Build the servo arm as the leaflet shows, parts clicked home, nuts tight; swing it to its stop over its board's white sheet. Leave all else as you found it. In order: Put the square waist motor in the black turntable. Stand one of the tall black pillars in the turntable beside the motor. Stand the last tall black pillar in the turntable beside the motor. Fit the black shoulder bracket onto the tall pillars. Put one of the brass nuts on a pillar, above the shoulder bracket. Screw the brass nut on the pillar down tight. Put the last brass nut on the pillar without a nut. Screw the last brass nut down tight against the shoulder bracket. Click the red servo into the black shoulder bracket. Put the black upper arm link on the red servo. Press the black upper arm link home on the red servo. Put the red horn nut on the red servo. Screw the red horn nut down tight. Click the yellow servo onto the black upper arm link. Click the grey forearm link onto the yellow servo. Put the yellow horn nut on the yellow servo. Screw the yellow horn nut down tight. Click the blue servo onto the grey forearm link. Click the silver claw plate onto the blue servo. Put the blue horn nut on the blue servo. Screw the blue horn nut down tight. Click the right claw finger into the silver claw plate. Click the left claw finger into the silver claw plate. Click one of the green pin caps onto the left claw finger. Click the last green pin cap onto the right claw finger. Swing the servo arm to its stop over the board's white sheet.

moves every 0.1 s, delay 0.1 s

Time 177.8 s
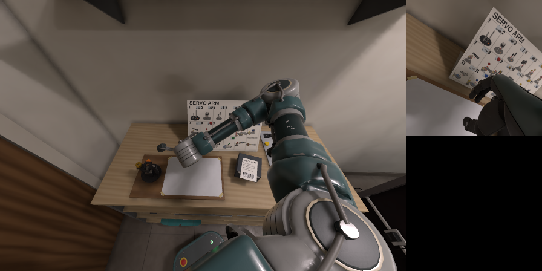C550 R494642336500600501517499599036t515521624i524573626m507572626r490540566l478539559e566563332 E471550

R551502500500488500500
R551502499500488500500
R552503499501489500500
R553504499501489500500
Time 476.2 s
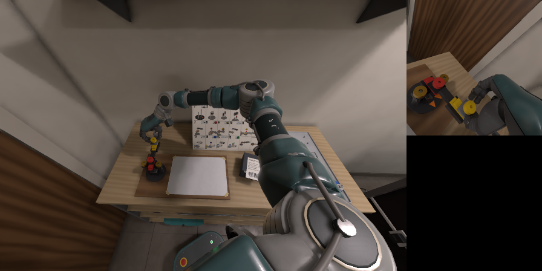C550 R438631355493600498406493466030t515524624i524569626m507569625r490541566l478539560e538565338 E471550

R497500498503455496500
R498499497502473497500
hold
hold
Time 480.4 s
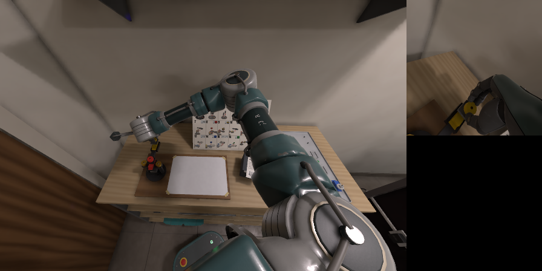C550 R438631355498600508485491598019t514530624i524563625m506564625r490543556l478541551e519560337 E471550

R498500499500538500500t503513497l500501500
R499500499501538500500
R499500499500538500500
R498500499500538500500e465513486
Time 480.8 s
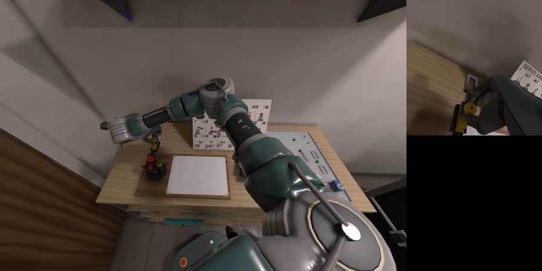C550 R438630355502600508534491594019t514530624i524563625m506564625r490543556l478542551e508563335 E471550

R498500499500538499500
R499500499500538499500e466507483
R499500499500538500500e469502483
R499500499500527500500
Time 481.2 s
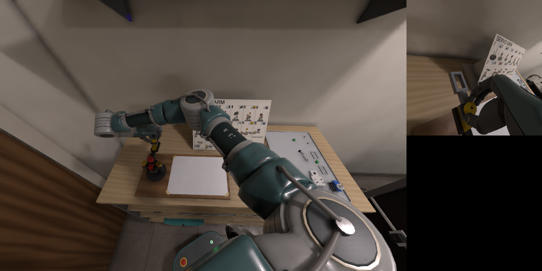C550 R438631354507600505580492560019t514530624i524563625m506564625r490543556l478542551e494568328 E471550

R500500499500512500500
hold
Rt504513497m500492497
hold
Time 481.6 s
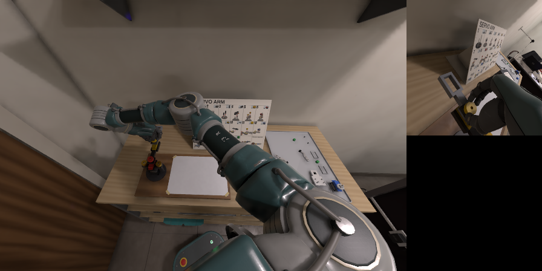C550 R438631354508600503592492538019t514530624i524563625m506564625r490543556l478542551e489568325 E471550

hold
R500498499499499504500t503508498i499495499m499495498
R500497499497496507500t500502500i500499500m500499500
R500497499497490506500t500499500i500501500m500501500
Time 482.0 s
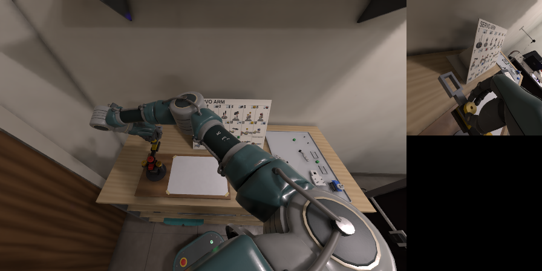C550 R438631354505600502592494539019t515530624i524563625m507565625r490543556l478542551e491568326 E471550

R500496499499481502500t499498500m500501500
R500497499500467500500i500502500m500502500e520487511
R500498498500454500500t500497500i500503500m500503500
R501499498500449500500t500497500i500503500m500503500
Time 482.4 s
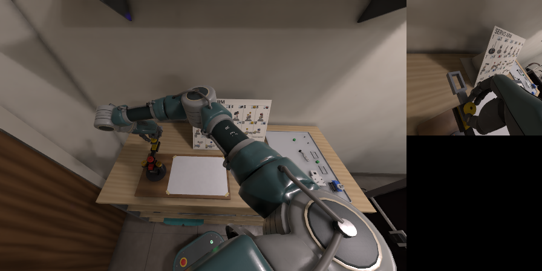C550 R438630355500600500570500571023t514528624i524565625m506567625r490543556l478542551e502563332 E471550

R501500498500448500500t500497500i500503500r500498502l501499502
R500499499500448500500t500498500r500499504l500499503e540485512
R500500499500448500500t501499500r500498507l501498506
R500499498500450500500l500499504e542492507
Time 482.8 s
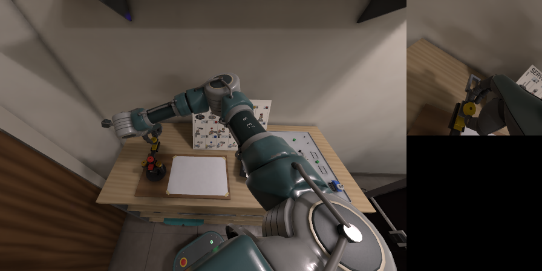C550 R438629355500600501499499600029t514525624i524569625m506569625r490542558l478541553e520557337 E471550

R501499498500453500500r500500504l500500503
R500500499500457500500r500500502l500500502
R500501500499460500500r500500502
R500499500499464501500
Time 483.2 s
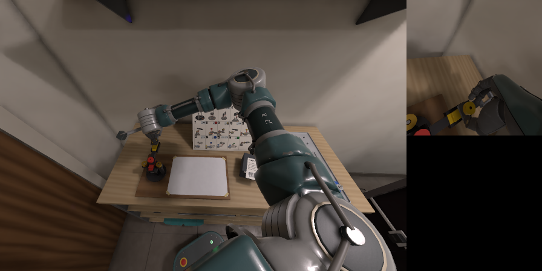C550 R438631355501600501441500581029t515525624i524569625m506569625r490541563l478540557e531557339 E471550

R500499500499467501500r500500502l501500501
R500499500500470500500r500499501
R499499500500473500500r500499501e501493499
R499500500500474500500r500499501l500499501
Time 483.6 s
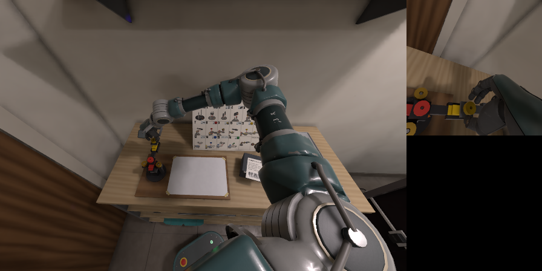C550 R438631355501600501409500541029t515525624i524569625m506569625r490541565l479540558e537555338 E471550

R499499500500475500500
R500500500500474500500
R500501499500473500500
R499501498500471500500
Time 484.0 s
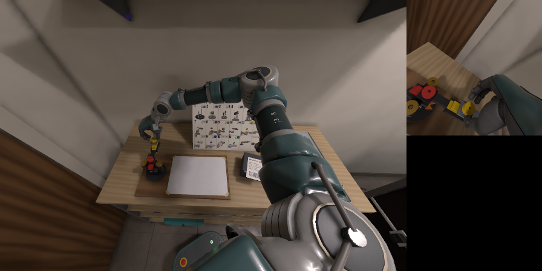C550 R438630355501600501400501498029t515525624i524569625m506569625r490540566l479539559e537560338 E471550

R499501497500470500500
R499501498500468500500
R499502498500469500500e476514498
R499504498500480500500
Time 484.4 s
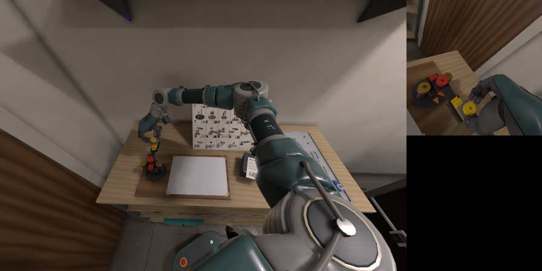C550 R438630355500600501409501459029t515525624i524569625m506569625r490540566l479539559e532567338 E471550

R500505499
R501503499
R500500499500500500500
hold
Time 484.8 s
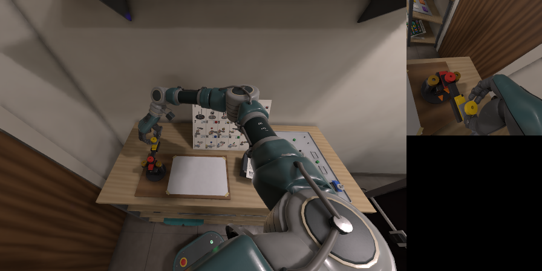C550 R438632355500600501418500443029t515525624i524569625m506569625r490540566l479539559e528569337 E471550

hold
hold
hold
R501499498
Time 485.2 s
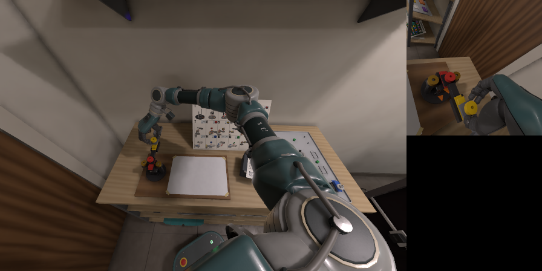C550 R438632355500600500418500443029t515525624i524569625m506569625r490540566l479539559e528569337 E471550

hold
R501500498
hold
hold
R500499499
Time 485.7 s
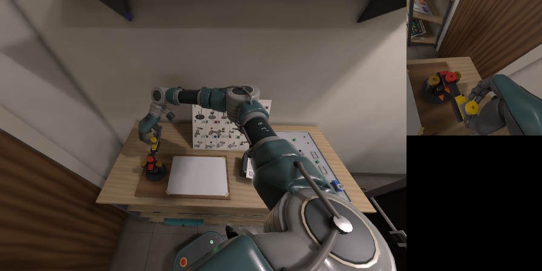C550 R438632355500600500418500443029t515525624i524569625m506569625r490540566l479539559e528569338 E471550

Rt500506500i500494500m500494500
Rt500512500i500489500m500489500
Rt500505500i500495500m500496500
Rt501510497i499496498m500496498r500500499l500500499
Rt502522491i498492496m499491495r500500497l501500497
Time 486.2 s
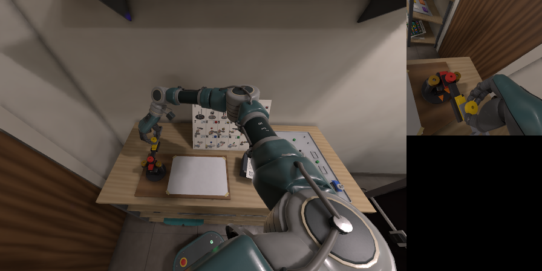C550 R438632355500600500418500443021t515529625i525564626m506565626r490540566l478539559e528569338 E471550

Rt504533485i497485494m499485492
R499499498500505500500t503531487r500500497
R499498498500515500500i497483494m500484492r500500497l501501497
R500498498500522500500t503530487m500484493r500500497e515490502
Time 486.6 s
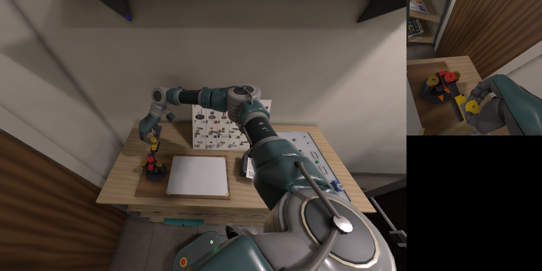C550 R438632354500600500414500448017t516532624i524563625m506564625r490540563l479539557e529569338 E471550

R500499499500523500500r500500497
R500499499501522500500t503531486i498485495r500500497l500500498
R500499499501522500500
R500499499500521501500
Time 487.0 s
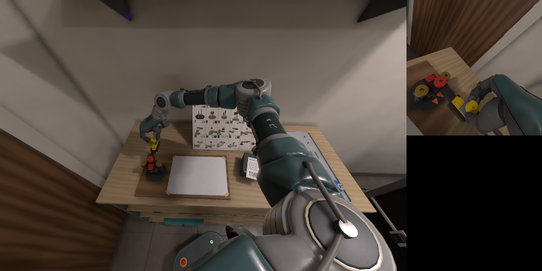C550 R438632355501600501402501480017t515532624i525563625m507564625r491540559l479540553e535564338 E471550

R500499499500521501500r500501498l500501498
R500499499500521500500
R500499499500520500500e496478500
R500499499500515500500t504531487r499501499l500501499
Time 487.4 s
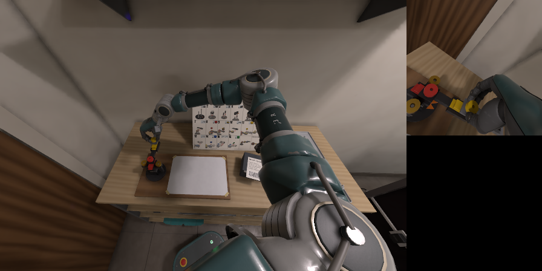C550 R438632355500600500401500515017t515532624i525562625m507565625r491541557l479541551e537555338 E471550

R500498499500508500500
hold
Rt505531486m498483492r500502499
hold
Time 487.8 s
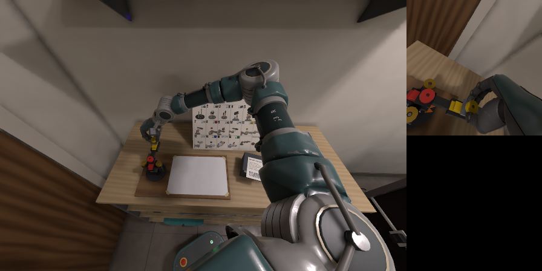C550 R438632355499600500402499522017t515532624i525562625m507565625r490541557l478542551e537553338 E471550

Rt502516495i498493498m499491497r500501500
R500498499500499499500t499500500i500499500m501500500r500499500
R500497499500493499500t499499500i500501500m501501500
R500497499500486500500t499499500i500501500m500502500r500499500
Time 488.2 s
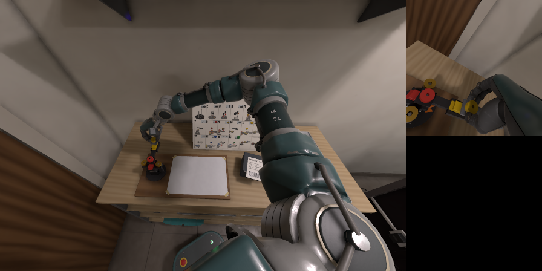C550 R438632355500600500402500520020t515530624i525564626m507566626r490542556l478542551e537553338 E471550

R500498499500481500500t499499499i500502499m500502499
R500499498500478500500t500498499i500502499m500503499
R499500498500475500500t500495500i499504500m500504500r500499502l500498502
R499500498500473500500i498504500m499502500r500499506l500498505
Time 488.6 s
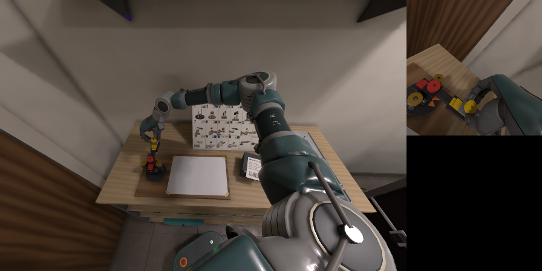C550 R438631355500600500400500490025t515528624i526567625m508568625r490541556l478542551e537559338 E471550

R499501498500471500500r500500505l500499504e483518499
R499501498500469500500i499500500m499499500r500500504l501499506
R499501498500474500500r500500502
R499501498500487500500r500500502l501499504
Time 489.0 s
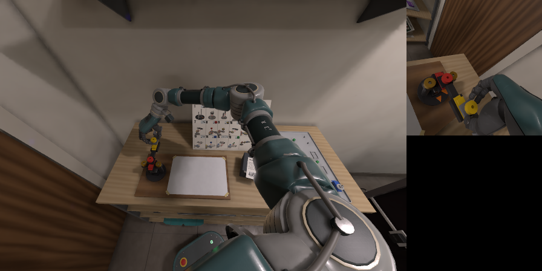C550 R438632355500600500414500449031t515524624i524570625m506570625r490541562l479539557e531567338 E471550

Rr500500502l500500502
Rr500500502
Rr500500502
R500499499t500505500i500495500m500495500r500500502
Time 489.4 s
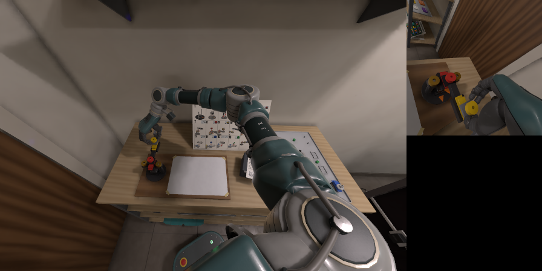C550 R438632354500600500418500443031t515524624i524569625m506569625r490540565l479539559e528569338 E471550

Rt500511500i500489500m500489500
Rt500511500i500488500m500488500
Rt501502499i500500499m500500499
Rt502514495i499496497m499495496r500500498l500500498
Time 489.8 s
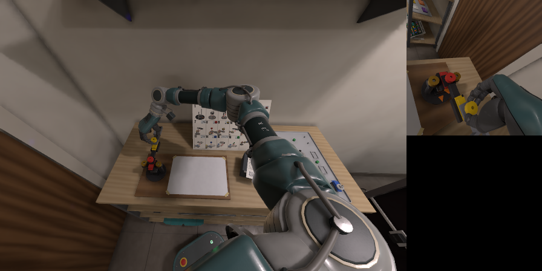C550 R438632355500600500418500443020t515528625i524562626m507563627r490540566l479539560e529569338 E471550

Rt503527489i498491495m499490493r500500497l501500497
Rt503531487i498486495m499486493
Rt503528488r500500497l501501497
R499499498501506500500t503529488i497484495m500483493r500500497
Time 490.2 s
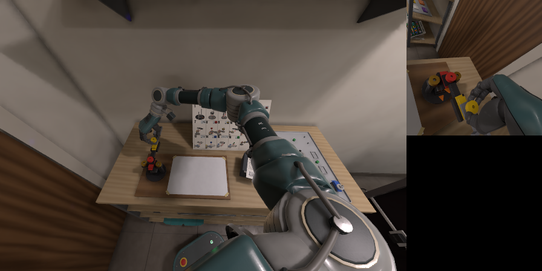C550 R438632355500600500418500443017t516532623i524563625m506565625r490540563l479539557e529569337 E471550

R500498498501516500500l500500498e511494502
R500498499500522500500t502522492i498489497m500487495r500500497l500500498
R500499499500523500500t501520493i498490497m499488496l500500498
R500499499500522500500r500500497l500501498e511487501
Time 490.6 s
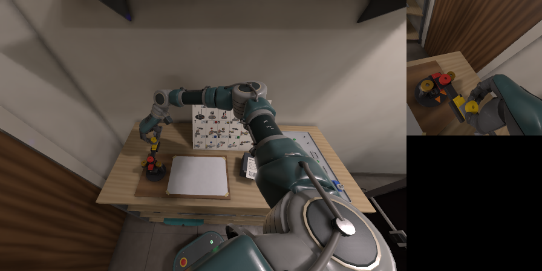C550 R438632355500600500406500465018t515531624i524563625m507564625r491540560l479540554e533566338 E471550

R500499499501521500500m499488495l500501498
R500499499501521500500t502522492i498489496m499487494r499501498
R501499499500521500500t503526490i498487496m499486494l500501499
R501499500500521500500t502524491i498488496l500501499
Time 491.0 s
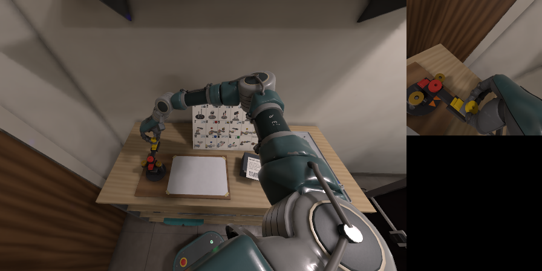C550 R438632355500600501400500500018t515531624i524563625m506564625r490541557l479541552e537558339 E471550

R500499500500520500500t503526490r500501499e497478499
R500499499500515500500t503528488i497486495m499484493
R501499499500508500500t503530487i497485494r500501499
Rr500502499
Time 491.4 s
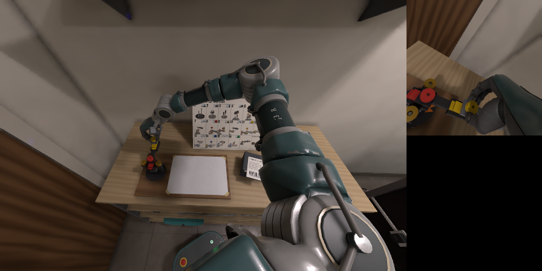C550 R438631355500600500402500521018t515531624i524563625m506564625r490542556l478542551e537551338 E471550

hold
R500499500501500499500
hold
hold
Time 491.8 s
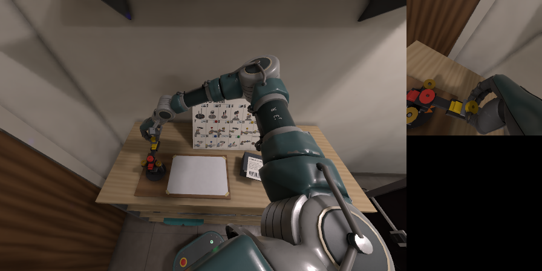C550 R438631355500600501403499522017t515531624i524563625m506564625r490543556l478542551e536550338 E471550

R501498500500499499500t501515495i499492498m500491497
R501498500500497499500t500501500i500499500m500499500
R500497500500490500500t500499500i500501500m500501500
R500497499500483500500t499499500i499501500m500501500
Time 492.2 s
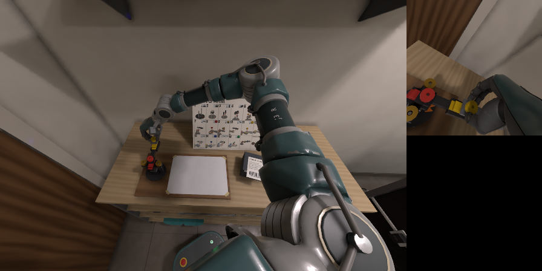C550 R438631355500600501402500519020t516530624i524564625m506565626r490543556l478542551e537550338 E471550

R500498499500479500500t499499499i499501499m500502499
R500499498500477500500t499498499i500501499m500503499
R500500498500475499500t500496499i500502499m500504499
R499501498500472499500t500497500m500502500
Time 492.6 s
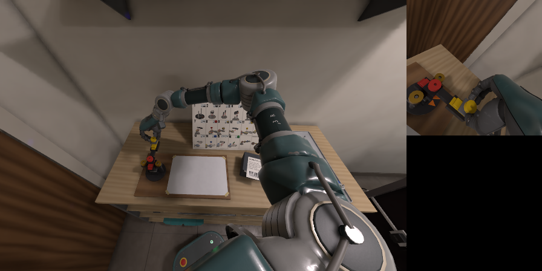C550 R438630355500600501401500486025t515528623i524568625m506568625r490543556l478542551e537558338 E471550

R499501498500469500500i500501500e481518499
R499501498500469500500
R499500498500480500500t500499500r500499502l500499501
Rt500499501r500498506l500498505
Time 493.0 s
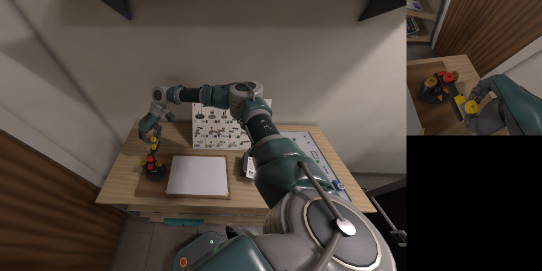C550 R438631355500600500416500446029t515526623i524569625m506569625r490543556l478542551e530566338 E471550

R500499499500499500500r500498504l500499504
Rr500498506l500499503
Rr500499505l501498503
Rt500502500i500499500m500498500r500499505l501499505
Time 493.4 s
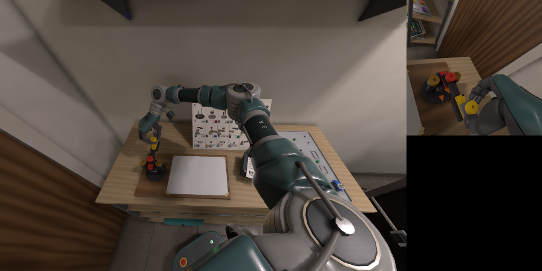C550 R438631355500600500417500444030t515525624i524569625m506569625r490540563l478539556e528567338 E471550

Rt500508500i500493500m500492500l501500504
Rt500512500i500489500m500489500
Ri500489500m500490500
Rt501507497i499500499m500498498l500500499
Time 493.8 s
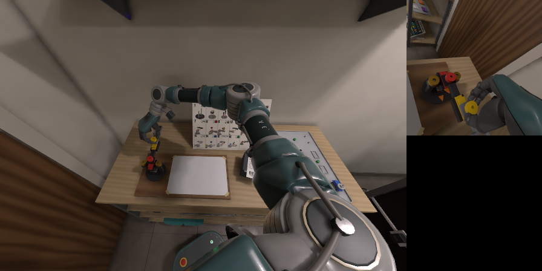C550 R438631355500600500417500444020t515529626i525563626m506564627r490540566l479539560e528567338 E471550

Rt502520492i498495497m499493495r500500497l500500497
Rt503532485i497490495m499487492
Rt502523491i498491497m499489495r500500497
R499499498500502500500t501519493r500500497l501501498
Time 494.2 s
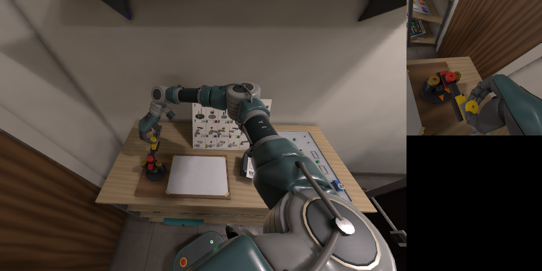C550 R438631355500600500417500444018t516532623i524564625m506565625r490540563l479539557e528567338 E471550

R499499498501510500500r500500497l501501498
R499499498501519500500l501501498
R500499498500523500500i499492497m500490496r500500497l500500498e516489501
R500499499500523501500
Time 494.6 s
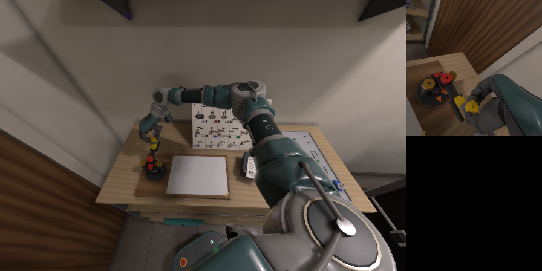C550 R438631354500600500408500461018t515532624i523564625m505565625r490540560l479540555e532566338 E471550

R499499499501522500500r500501497l500500498
R500499499500521500500
R500499499500521500500
R500499499500520500500t501519493r499501499l500501499e499479500
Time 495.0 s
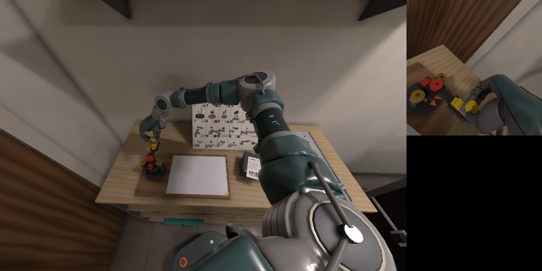C550 R438631355500600500400500493018t515532624i523564624m506565625r491541557l479540553e537559338 E471550

R500499499500520500500
R500499499501519500500
R500499499501512500500t501520492i499491497m500489495r500501499l500501499
Rt501524491i498489497m500487495
